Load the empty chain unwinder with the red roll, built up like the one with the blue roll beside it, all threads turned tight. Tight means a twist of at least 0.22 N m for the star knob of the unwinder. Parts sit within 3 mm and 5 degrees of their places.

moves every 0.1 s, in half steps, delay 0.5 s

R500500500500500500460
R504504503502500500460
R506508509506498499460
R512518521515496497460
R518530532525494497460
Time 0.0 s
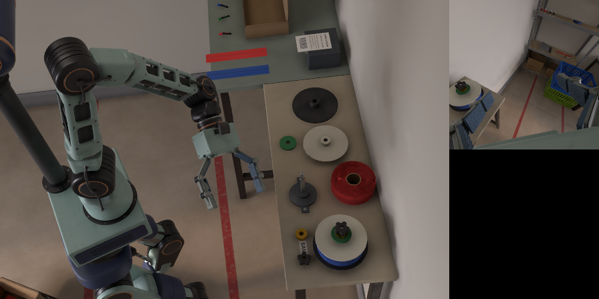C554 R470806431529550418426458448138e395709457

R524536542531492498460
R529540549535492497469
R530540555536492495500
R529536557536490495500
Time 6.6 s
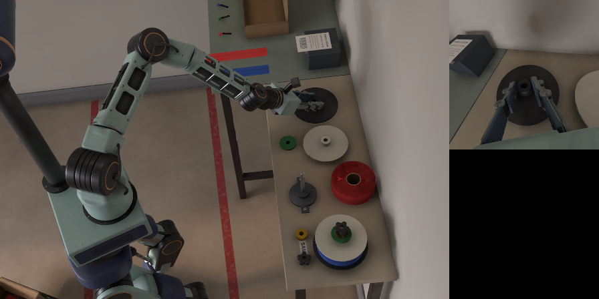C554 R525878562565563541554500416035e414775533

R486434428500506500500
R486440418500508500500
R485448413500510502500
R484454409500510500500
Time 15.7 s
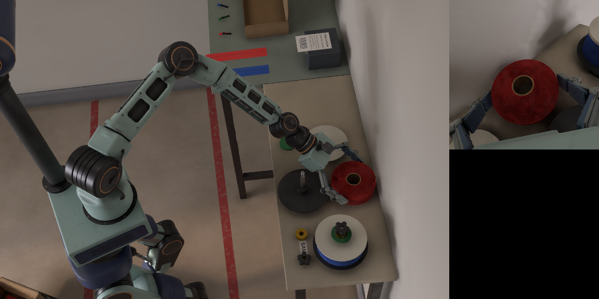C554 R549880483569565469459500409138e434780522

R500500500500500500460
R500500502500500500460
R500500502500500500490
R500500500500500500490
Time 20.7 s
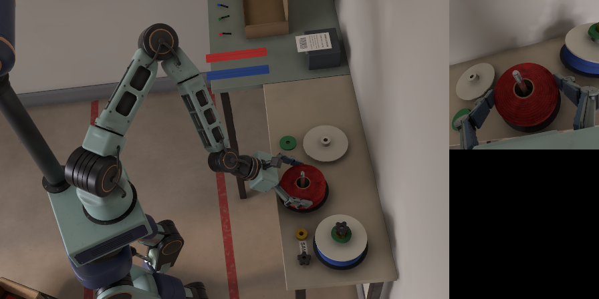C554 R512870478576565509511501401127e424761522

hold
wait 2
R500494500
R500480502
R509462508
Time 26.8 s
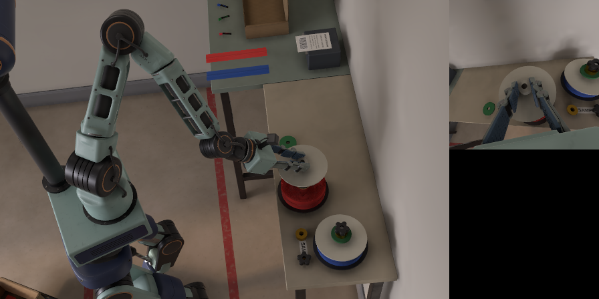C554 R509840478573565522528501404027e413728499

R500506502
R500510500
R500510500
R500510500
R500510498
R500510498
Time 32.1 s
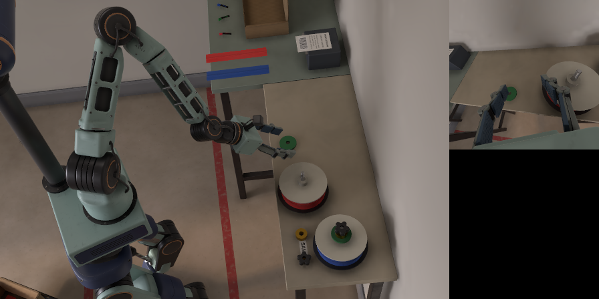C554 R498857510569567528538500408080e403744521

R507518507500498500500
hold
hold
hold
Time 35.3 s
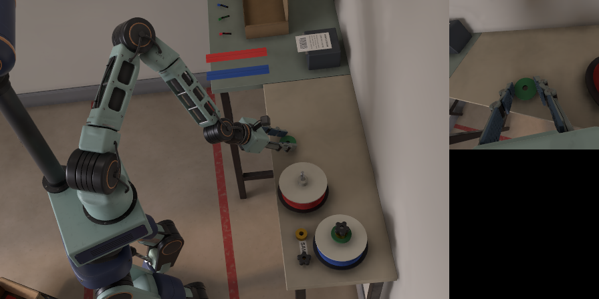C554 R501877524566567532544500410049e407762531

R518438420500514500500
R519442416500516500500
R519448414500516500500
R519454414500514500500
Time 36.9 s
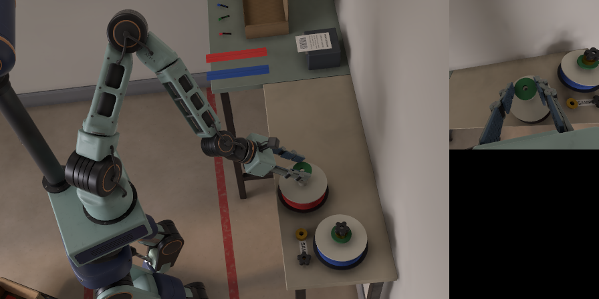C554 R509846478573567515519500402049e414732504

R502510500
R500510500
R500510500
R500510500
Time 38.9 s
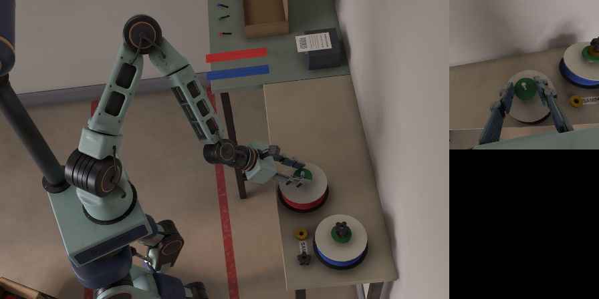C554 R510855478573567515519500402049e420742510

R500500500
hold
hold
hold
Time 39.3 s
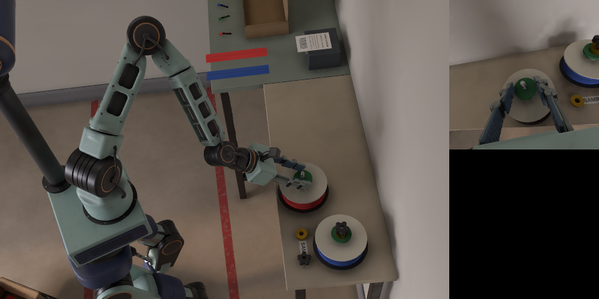C554 R510857478573567515519500402049e421743511

hold
hold
R500500500500500500523
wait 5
R498494500
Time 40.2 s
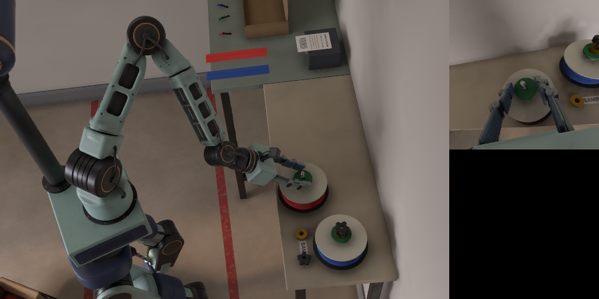C554 R510857478573567515519500402057e421743511

R494484499
R489468492
R486450479
R484446458500502502500
R484460438499504504500
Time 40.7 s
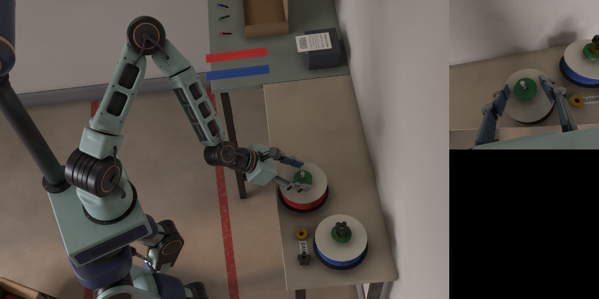C554 R510857478573567514519500402072e421743511

R487484422499506504487
R487510412499508504500
R487538414499510506500
R487562424499512506500
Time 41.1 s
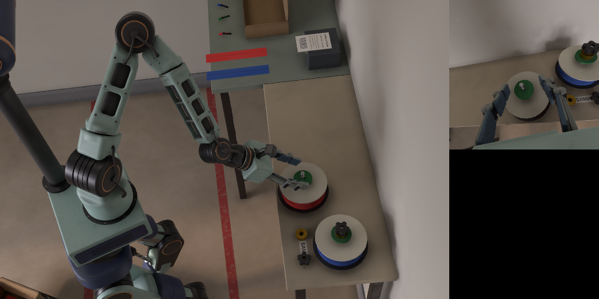C554 R507848474573567514519500402072e417736507

R491578443499512506500
R494588460499512506500
R501584474499510506500
R507570487499506504500
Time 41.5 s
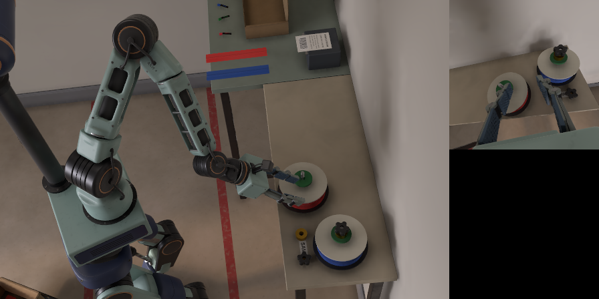C554 R503848455571570510513500401059e424733496

R509554496500504502500
R510534500
R506518499
hold
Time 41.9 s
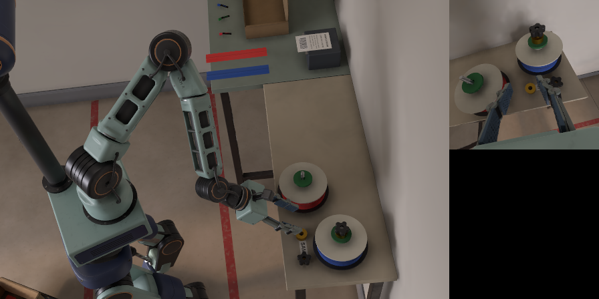C554 R502866445568573504505500400059e440749499

hold
hold
R504506501
R508512502
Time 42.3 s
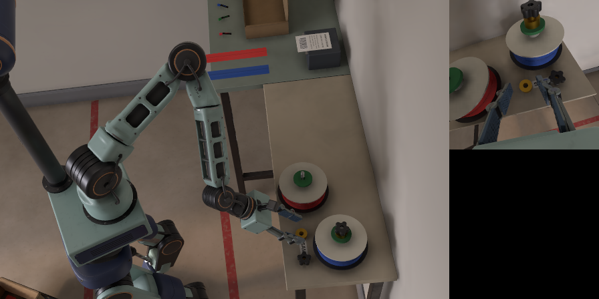C554 R504875445568573502503500400059e445758500

R508518500
R508518500
R506512501
R504508501
hold
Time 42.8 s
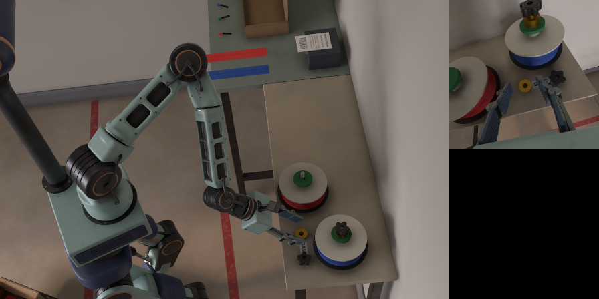C554 R505876445568573502503500400059e446759500

hold
R500500500500500500460
R500500500500500500460
R500500500500500500460
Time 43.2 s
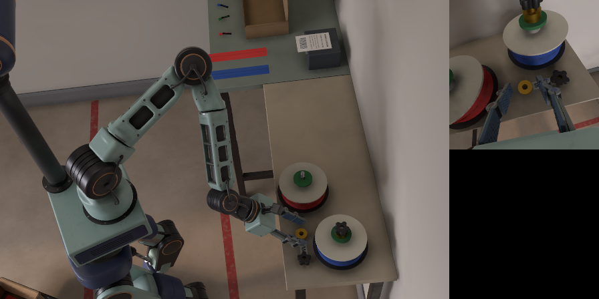C554 R506879445568573502503500400059e447762500

R500500500500500500460
R500500500500500500463
hold
hold
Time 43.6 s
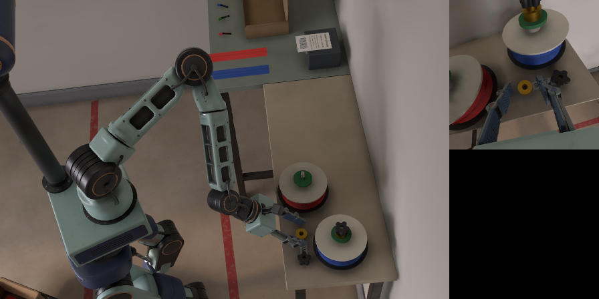C554 R506879445568573502503500400055e448762500

hold
R498486500
R496470501
R493444507
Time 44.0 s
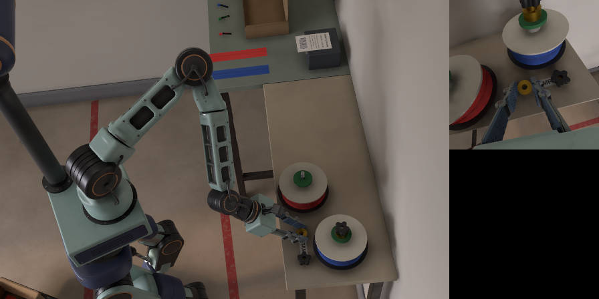C554 R506879445568573502503500400032e448762500

R493424517500496500500
R496412532500492500500
R500412549500490500500
R505420566500488500500
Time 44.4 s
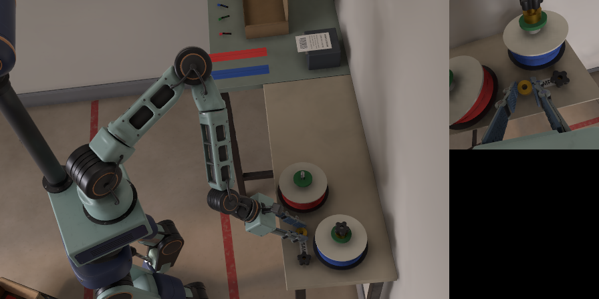C554 R506876445568573502503500400032e446759500

R509432577500488500500
R516444583500488500500
R518456583500490500500
R516472573502492498500
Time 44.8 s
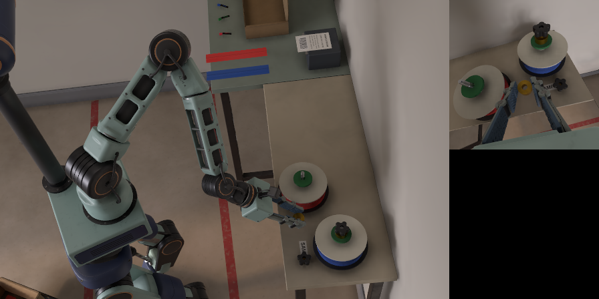C554 R505858452567574505508500400032e432740498

R512486560502494498500
R509500536
R504510519500498500500
R501510506
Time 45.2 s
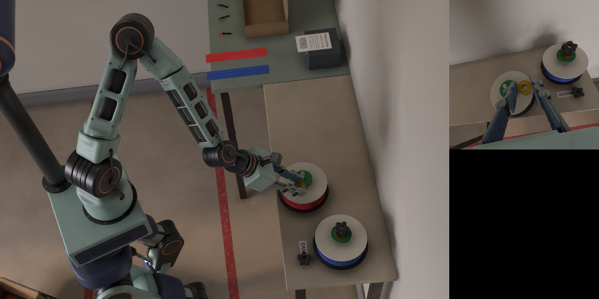C554 R508846469566574511516499401032e416727495

hold
hold
hold
R500502500
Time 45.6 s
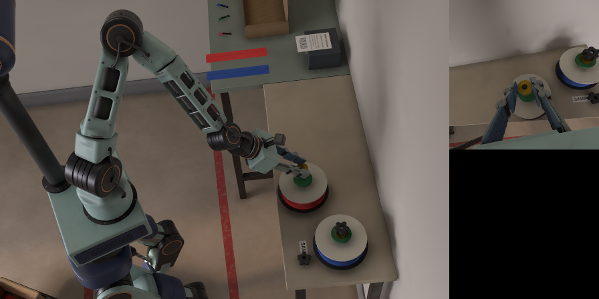C554 R510845477566574513519500402032e413726496

R500506498
R500508498
R500510500
R500510502
R500510500
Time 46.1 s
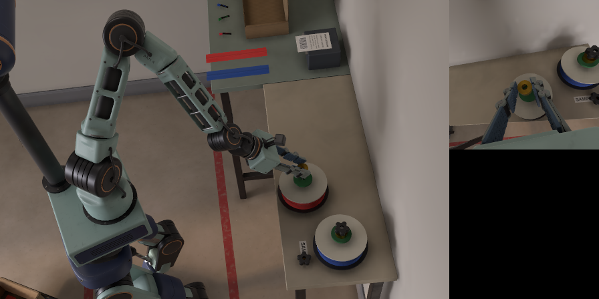C554 R510846478566574513519500402032e414728498

R500508500
R500508500
R500510500
R500510500
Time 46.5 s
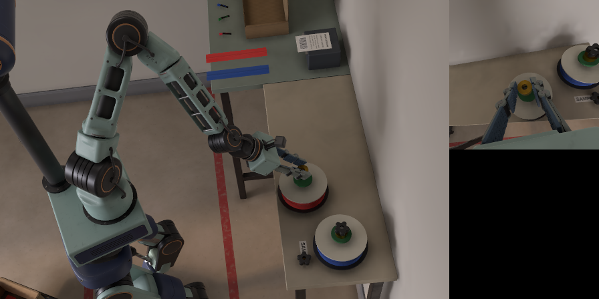C554 R510848478566574513519500402032e415730499

R500510500
R500510500
R500510500
R500508500
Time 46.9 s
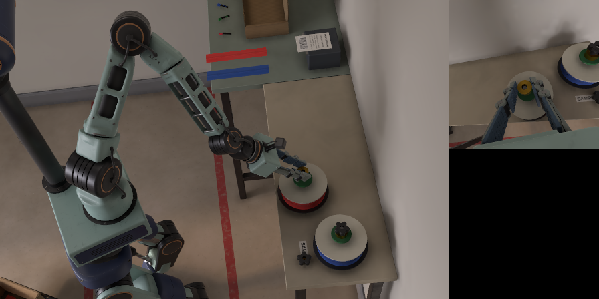C554 R510850478566574513519500402032e416731501

R498508500
R500510500
R500510500
R500510500
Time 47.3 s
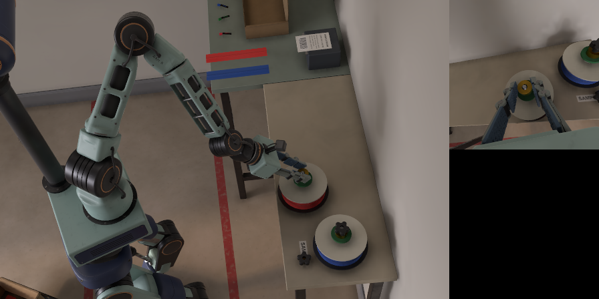C554 R510852478566574513519500402032e418734503

R498508500
hold
hold
R500500500
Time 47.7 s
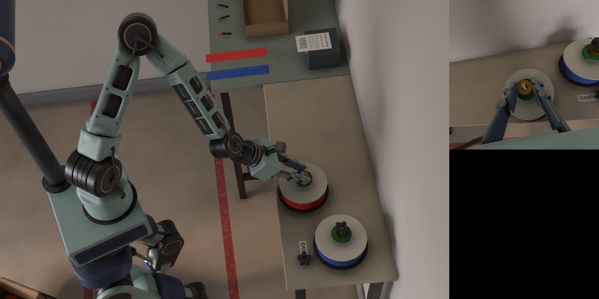C554 R510854478566574513519500402032e420736504

hold
hold
hold
R500500500500500500518
hold
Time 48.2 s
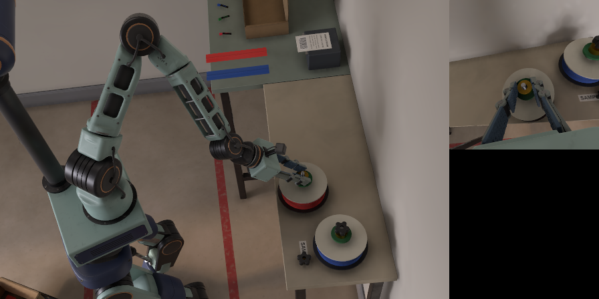C554 R510855478567573513519500402032e420737505

hold
hold
R498496500
R494484499
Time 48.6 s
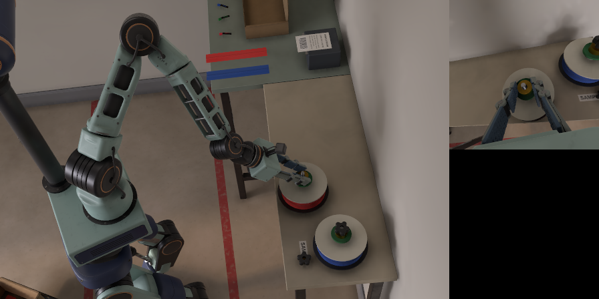C554 R510855478566574513519500402032e420736505

R489470492
R480460478
R474464456500502500500
R475486434500504498500
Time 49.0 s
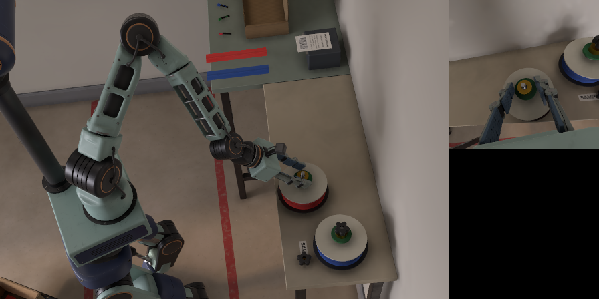C554 R510855478566574513519500402050e420736505

R481512414500508498513
R487534403501512496500
R490546400499514496500
R495552403499516496500
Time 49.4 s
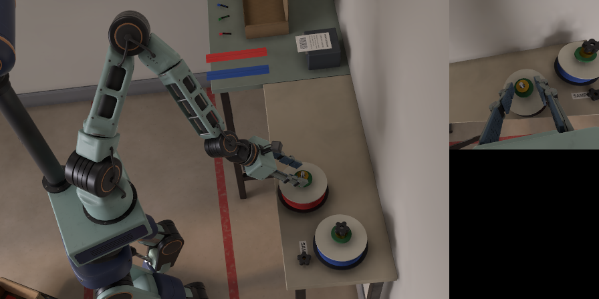C554 R506847473567573513519500402050e415728498

R497556404501516496500
R501560404501516496500
R503558415499514496500
R505552434499510496500
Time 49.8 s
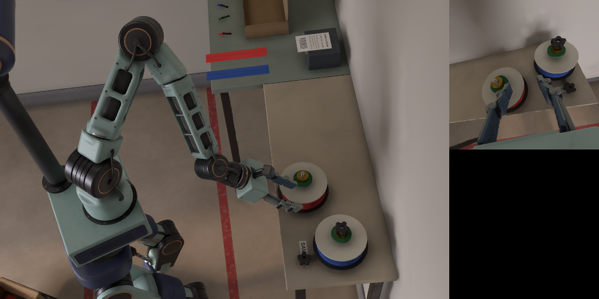C554 R502853453569572508511500401063e427736497

R506546452498506498500
R507532473500504500500
R506518489
R503510496
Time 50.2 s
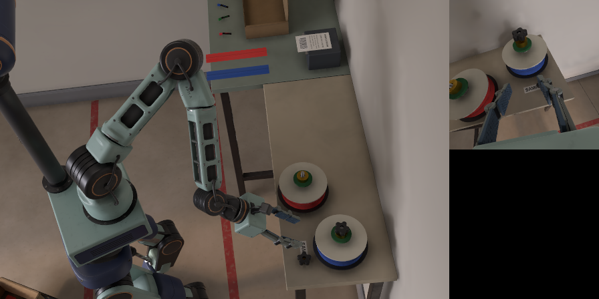C554 R502864435572570501501500400063e443748494

hold
hold
R504506501
R508516500
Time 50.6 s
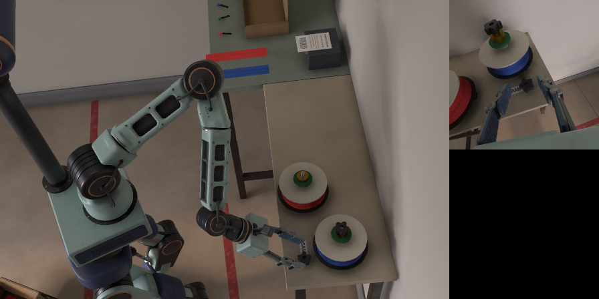C554 R504873426573569498497500400063e455762488

R513522498
R513522498
R508516500
R506510501
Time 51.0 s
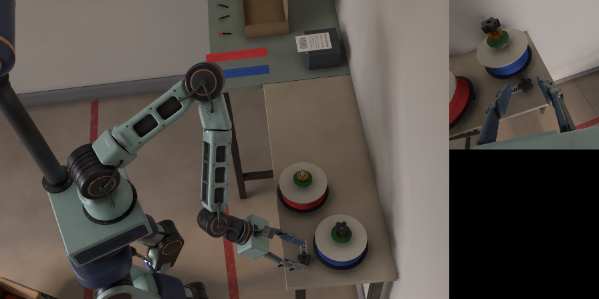C554 R504874425573569498497500400063e455762488

hold
hold
R500500500500500498460
R500500500500500498460
